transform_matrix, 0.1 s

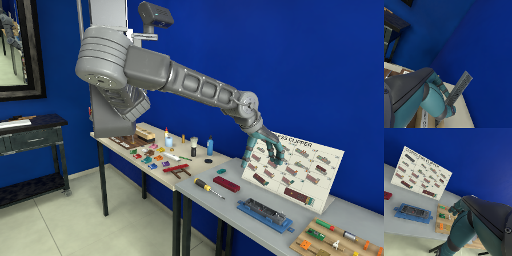R 392 -509 1217, 0 0 -100, 100 0 0, 96, tips 15 -12 123, 21 106 124, 4 106 125, -13 107 122. L 194 957 1013, 88 30 -37, 37 -92 13, 11, tips 16 -28 124, 15 -65 125, 6 -45 64, -10 -42 57. Base. Camera -79 -1050 1534, 38 88 -30, 92 -39 3
right matrix: -0.001 1.000 0.000 0.392 1.000 0.001 0.001 -0.509 0.001 0.000 -1.000 1.217; gripper: 0.096; thumb: 0.015 -0.012 0.123; index: 0.021 0.106 0.124; middle: 0.004 0.106 0.125; ring: -0.013 0.107 0.122
left matrix: 0.302 0.372 0.878 0.194 0.253 -0.919 0.302 0.957 0.919 0.131 -0.371 1.013; gripper: 0.011; thumb: 0.016 -0.028 0.124; index: 0.015 -0.065 0.125; middle: 0.006 -0.045 0.064; ring: -0.010 -0.042 0.057
base: 0.000 0.000 0.000

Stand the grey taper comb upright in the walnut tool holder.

left matrix: 0.352 0.378 0.857 0.199 0.227 -0.922 0.314 0.953 0.908 0.084 -0.410 1.010; gripper: 0.000; thumb: 0.016 -0.036 0.122; index: 0.016 -0.057 0.123; ring: -0.010 -0.041 0.057
